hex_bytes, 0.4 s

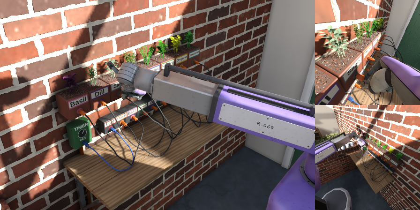R -125 613 1059, -46 84 28, 63 8 78, 0, tips 15 43 123, 16 59 121, 6 36 81, -9 30 73, -18 31 64. Base. Camera 878, 0 53 85, 100 0 0

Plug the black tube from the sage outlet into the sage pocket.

842801827800800800FFF800800800800800800800800800800800800800800800800800800
